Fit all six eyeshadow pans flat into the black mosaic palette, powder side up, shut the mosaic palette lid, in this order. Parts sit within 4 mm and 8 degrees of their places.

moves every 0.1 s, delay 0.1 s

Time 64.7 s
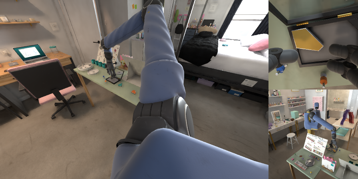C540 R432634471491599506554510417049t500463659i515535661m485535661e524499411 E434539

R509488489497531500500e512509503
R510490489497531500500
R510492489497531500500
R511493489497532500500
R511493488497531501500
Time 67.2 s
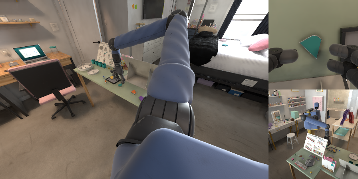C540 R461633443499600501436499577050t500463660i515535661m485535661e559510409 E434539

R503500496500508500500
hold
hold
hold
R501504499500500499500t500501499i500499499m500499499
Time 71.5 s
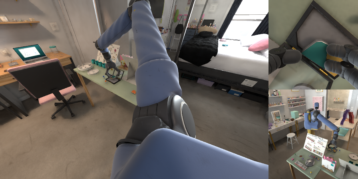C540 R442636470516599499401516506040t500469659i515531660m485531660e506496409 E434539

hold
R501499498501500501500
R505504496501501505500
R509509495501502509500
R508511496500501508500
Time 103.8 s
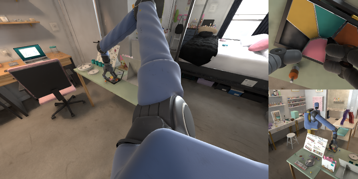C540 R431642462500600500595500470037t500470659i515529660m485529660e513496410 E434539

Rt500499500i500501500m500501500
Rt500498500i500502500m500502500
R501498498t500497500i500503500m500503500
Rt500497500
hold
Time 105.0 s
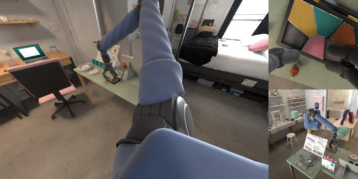C540 R432637461497600506595505468044t500466659i515532660m485532660e519493408 E434539

R513471495510517507500e543505498
R512474495510517507500e534497494
R512476493510516508500e525485488
R512475493510515509500e519475482
R514474493511516510500e522478482
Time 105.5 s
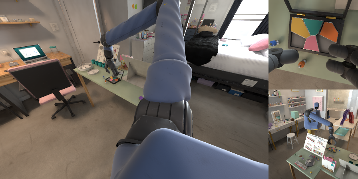C540 R438620459486595529576529442047t500464659i515534660m485534660e545487402 E434539

R516475494512516511500e530491486
R518475494512516513500e535499489
R519475494512516514500
R519473494513517515500
R522472493512518517500
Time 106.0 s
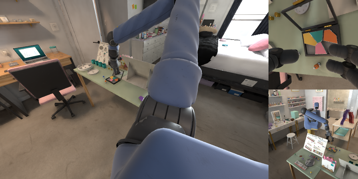C540 R447606457477581554544558432047t500464659i515534660m485534660e563483394 E434539

R526468493512519519500
R530465494510521521500e530492479
R533464495507522522500e527488476
R536463496503522522500e527486472
R539462496499523522500
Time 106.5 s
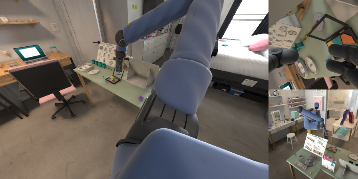C540 R463588455475560576490576436047t500464659i515534660m485534660e581477380 E434539

R541462498497523522500
R544462500496523522500
R546466503495524521500
R548469506496524521500
R549475510497524521500
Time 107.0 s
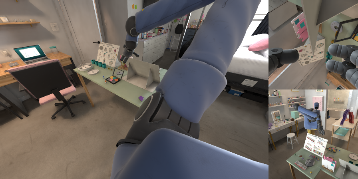C540 R487568457485557581434555449047t500464659i515534660m485534660e597470360 E434539

R552481513497524521500
R552489516497524521500e514495476
R553495518497525521500e510495481
R550502519496525520500e513506492
R548509520494524520500e514515499
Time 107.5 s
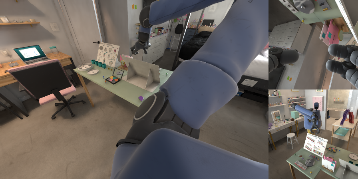C540 R514562465497558581404522482047t500464659i515534660m485534660e606469349 E434539

R545516520492523519500e511517505
R541519520490523519500e509518510
R536522519488523519500
R532525519487524518500
R529528520488524517500
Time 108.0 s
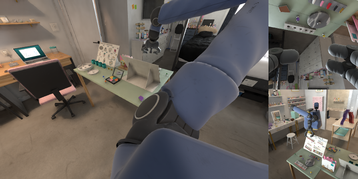C540 R538572477507573568405484526047t500464659i515534660m485534660e612478350 E434539

R527530521488525516500
R524532520488525516500
R522533520488525515500
R521534520488526513500
R519534520488527512500
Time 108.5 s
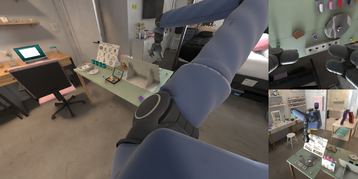C540 R554592489507591542441470575047t500464659i515534660m485534660e610494368 E434539

R519536519487527511500
R518536519487527510500
R518537519488528508500
R518537520489529506500
R516536518490528505500
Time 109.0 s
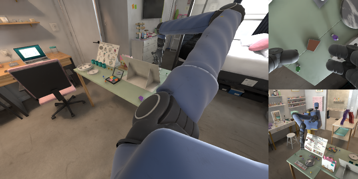C540 R564612499503598517488483598047t500464659i515534660m485534660e603508384 E434539

R514535515492526503500
R510531510494519502500e473526528
R505525505496510501500e477515520
R503513501e485510513
R501502499500501499500
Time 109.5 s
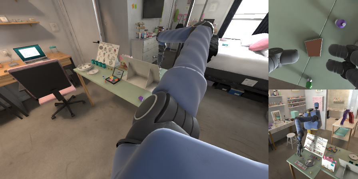C540 R570631506500600500529500596047t500464659i515534660m485534660e590522398 E434539

R501498498
hold
hold
hold
hold
R499498499
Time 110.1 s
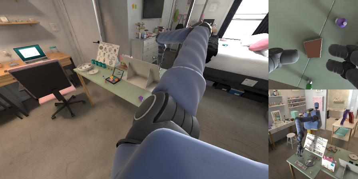C540 R571632506501600500530500595047t500464659i515534660m485534660e589522399 E434539

hold
hold
hold
R500505498e494503504
R499513497e492501505
R499518497500500501500e494508506
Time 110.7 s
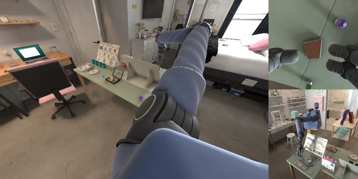C540 R570634506501600500530500595047t500464659i515534660m485534660e589521399 E434539

R499518498e496513506
R499515498
R500511498
R500506498
R501503498
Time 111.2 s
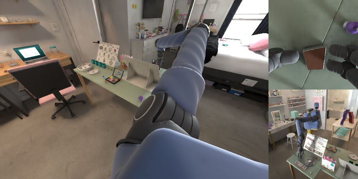C540 R570644506500600500530500595047t500464659i515534660m485534660e588524400 E434539

R501501499
R500499499
hold
Rt500503500i500496500m500495500
Rt500511500i500488500m500488500
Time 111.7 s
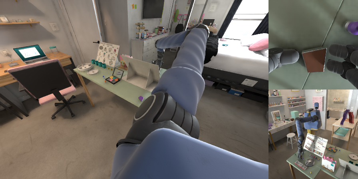C540 R570645506500600500530500595047t500464659i515534660m485534660e588524400 E434539

Ri500488500m500488500
Rt500512500i500488500m500488500
Rt500501498i500499498m500499498
Rt500503496i500499497m500498497
hold
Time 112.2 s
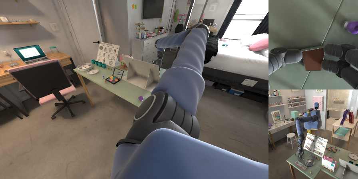C540 R570644506500600500530500595034t500470660i515527661m485526661e588524400 E434539

Rm500499499
Ri500499500
hold
Rt500505498i500497500m500497500
R500498499
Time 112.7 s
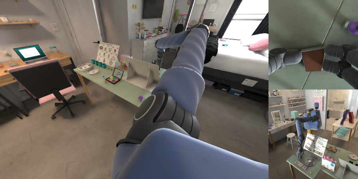C540 R570644506500600500530500595035t500470658i515527659m485526659e588524400 E434539

R500494499t500506498i500496499m500496499
R500489498501500500500
R501483497503498499500t500507497i500494498m500495498
R501478497505495499500
R498468496507487498500
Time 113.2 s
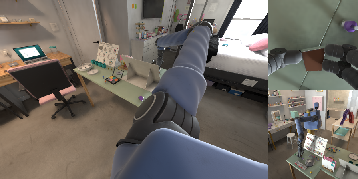C540 R570638506501600504527496596034t500470658i515528660m485526660e591519396 E434539

R493460495509478496500
R487457494510473494500
R482459493510472493500
R480461493511472492500
R479462492512473491500
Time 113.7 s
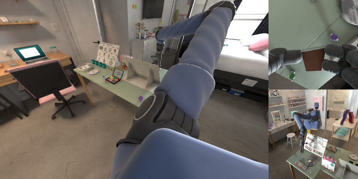C540 R562617504506597525477477594034t500470658i515527660m485526660e598500383 E434539

R478461492512473490500
R479461491512473489500
R478462491512474488500e499471479
R478463490512475486500
R478464488512475485500
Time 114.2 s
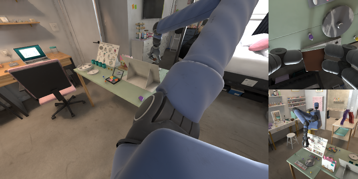C540 R550596500509586551428470563034t500470658i515527660m485526660e598481369 E434539

R477464486513476484500
R477464483512477483500
R477466481511478482500e505487481
R477467479511478481500e521508485
R477468476510478480500e531523490
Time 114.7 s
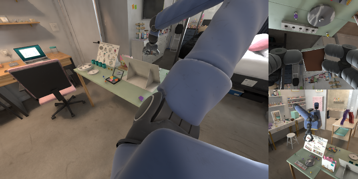C540 R539578492508570571403488523034t500470658i515527660m485526660e599470359 E434539

R477468473508479479500e533530494
R476470471506479478500e529533499
R473471469504479477500e520525501
R471471468503480477500e512519505
R468473468501480476500e502506504
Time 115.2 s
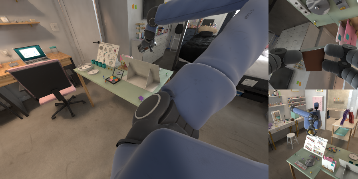C540 R523559475502557582408533479034t500470658i515527660m485526660e615484354 E434539

R465477470500479476500e496501506
R459484473500478477500e491499511
R455492477500478478500
R452502485501477479500
R449511491501477479500
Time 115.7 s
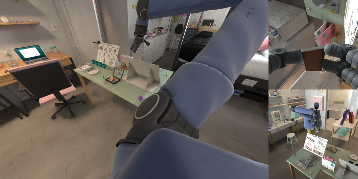C540 R500553462492557582447567448034t500470658i515527660m485526660e608480359 E434539

R450516496502477479500
R451519499503477479500
R452520500504477479500
R453521501505477479500
R454522502505477479500
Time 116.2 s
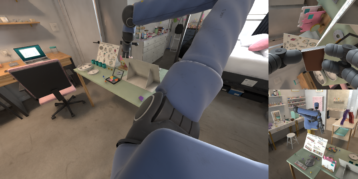C540 R473564461481557580505582443034t500470658i515527660m485526660e592482376 E434539

R455524503506477479500e475515530
R456525504506477479500
R458526504505478479500
R461527504503478479500
R465528505501478479500
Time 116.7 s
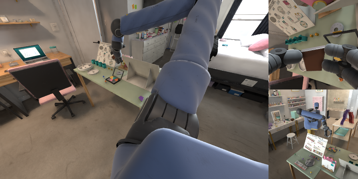C540 R449579463472560575559572464034t500470658i515527660m485526660e575488392 E434539

R470526505498480481500
R475524504496482482500
R479523504494483483500
R481523505493484484500e472501511
R483522505492484484500
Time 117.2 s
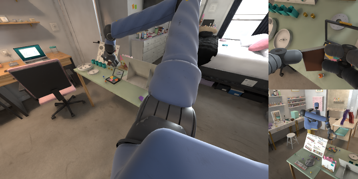C540 R434595466473576560589543486034t500470658i515527660m485526660e558489400 E434539

R486521505491484485500
R488522505489484486500
R489523505489483486500
R490522505489483487500
R491522505489483488500e460505510
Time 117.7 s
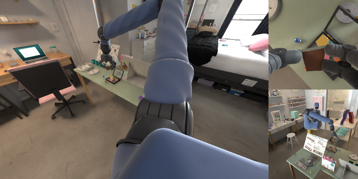C540 R428608469481590539598517509034t500470658i515527660m485526660e542487403 E434539

R491524505490483488500e460510511
R491526505490481489500
R490527505489480490500
R490528505489479491500
R491530505490479492500
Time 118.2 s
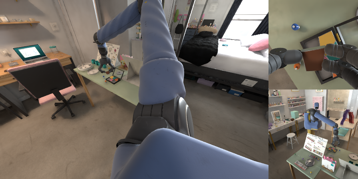C540 R423624471493599514591500542034t500470658i515527660m485526660e518489406 E434539

R494528504491484495500
R497523502493491496500
R499513500496496498500
hold
hold
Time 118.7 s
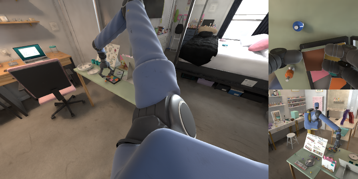C540 R421637473500600500580500561034t500470658i515527660m485526660e498495407 E434539

R501498499
hold
R501501499
R502504497
R503506497
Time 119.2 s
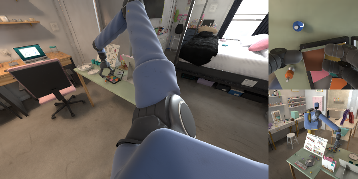C540 R421637473500600500580500560034t500470658i515527660m485526660e498496408 E434539

R502505498
R501503498
R500503498
R501502499
hold
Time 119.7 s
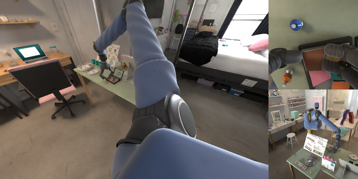C540 R422641472500600500580500560034t500470658i515527660m485526660e498497409 E434539

R502498498
R505498497
R506498498
hold
R501499499
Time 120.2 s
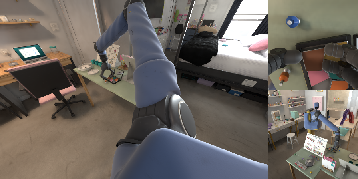C540 R423641472500600500580500560034t500470658i515527660m485526660e500497409 E434539

R501501499
R501501499t500504499i500497499m500497499
Rt500501500i500499500m500499500
Rt500499500i500502500m500502500
Rt500497500i500503500m500503500
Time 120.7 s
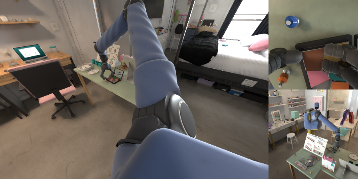C540 R423642472500600500580500560035t500469659i515527660m485526660e500498409 E434539

Ri500504500m500504500
hold
hold
hold
Rm500502501
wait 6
R501499498
hold
hold
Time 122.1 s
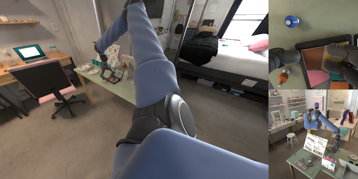C540 R423642472500600500580500560041t500467659i515531660m485530660e500498409 E434539

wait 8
R501487499i500499500e500501501
R503476498e505494498
R507468493503502502500t500501500m500501500e518488496
R512467487506504503500m500500499e533487496
R517471483508506504500e549497501
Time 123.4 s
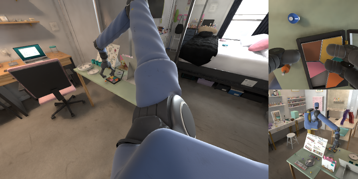C540 R425634471499600502581499559041t500467659i515530660m485531661e506493407 E434539

R521479481509508504500i500501500e560512507
R522489481509508505500t500496501i500505501m500505501e561524509
R519494481510507505500e554526507
R518497481510506505500i500504501e545519502
R518496481510506505500i500502501e535506496
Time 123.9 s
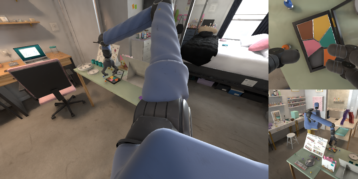C540 R435624461489597522588499547048t500464660i515534661m485535661e543500409 E434539

R518496481510506506500e527493490
R520497479511506507500e523482485
R524499476512507507500e524483485
R526500475513507508500e527493488
R528501474514508509500e529500490
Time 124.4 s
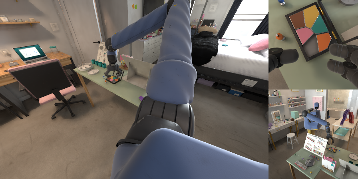C540 R447623451481588544594502535049t500464660i515535662m485536661e558492402 E434539

R533502468516509511500e527501490
R537503463517510512500e520499491
R540502460510511510500e512492490
R543502459500512507500e509483485
R543502460488513502500
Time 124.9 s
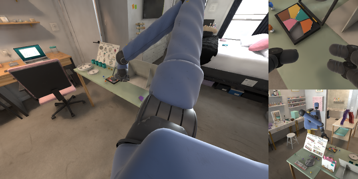C540 R466625433476571566597515519049t500464660i515535662m485536661e568487394 E434539

R544503461478514498500
R544502462472514496500
R543502463471514496500
R543503463471514496500e520482472
R542506464471514496500e516488478
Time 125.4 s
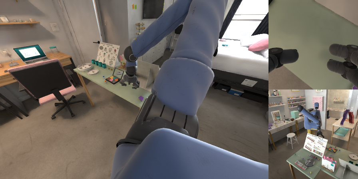C540 R491628412492593535598514486049t500464660i515535662m485536661e579472378 E434539

R540508466475514497500
R536509469480513498500
R529508474486510498500
R521505481492507498500
R510502489
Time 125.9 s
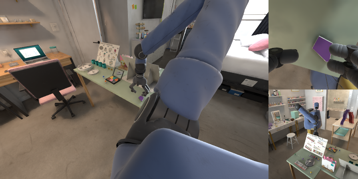C540 R509633395499600503593502463049t500464660i515535662m485536661e586471371 E434539

R503499496
hold
hold
R500499499500500500500
hold
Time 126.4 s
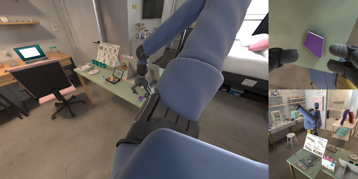C540 R512634393501600500592499460049t500464660i515535662m485536661e587470370 E434539

R500502499i500500499m500499500
R499508500
R499513500500500501500
R499516500
R500515500
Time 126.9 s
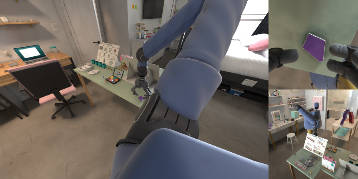C540 R512639393500600500592500460049t500464660i515535661m485535661e586474374 E434539

R500511499
R500507499
R500504499
R500502499
hold
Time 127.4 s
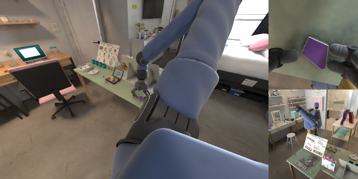C540 R512644393500600500592500460049t500464660i515535661m485535661e586478378 E434539

hold
R501499499t500504499i500495500m500496499
Rt500512499i500488500m500488499
hold
Rt500502499i500499499m500496500
Rt500503497i500498497m500499498
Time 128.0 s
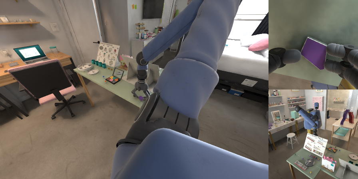C540 R512644393500600500592500460039t500468660i515530662m485529661e586478377 E434539

Rt500504497i500499498
hold
hold
R497489501501502500500t500505498m500498499
R494479504502506500500i500497499m500497499
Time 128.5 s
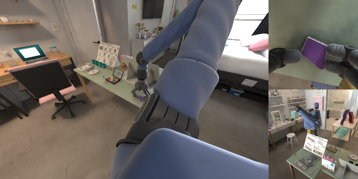C540 R512644393500600500592500460039t500469659i515530660m485530660e586477377 E434539

R489477508505515501500
R484480512508523503500t500506498i500495499m500496499
R480483515510527504500
R479484516512528506500e493497503
R479486516514527508500e493499504
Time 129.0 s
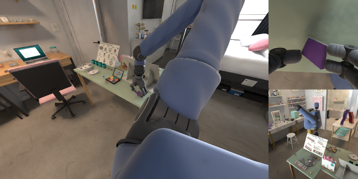C540 R505634400498599511574509433039t500469659i515531660m485531660e585474375 E434539

R479488517514527509500
R478490517513526512500
R478492518513526514500
R478494518512525515500
R477495518511524517500
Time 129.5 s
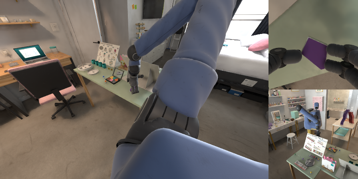C540 R492628410492592537526538411039t500469659i515531661m485531660e580475379 E434539

R477496519510524518500
R477497519507524519500e488515519
R475498521501525519500e490515517
R475498521496525518500
R476498521491525516500i500494497m500495498
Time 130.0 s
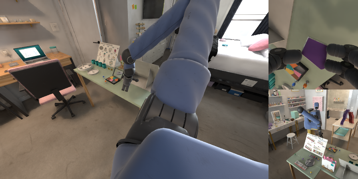C540 R479627422485583553469547418039t500469659i515531661m485531660e573482388 E434539

R477498521487524513500
R476499522484524511500
R476500521483524509500
R477501521483525507500e484521519
R477501521484526505500
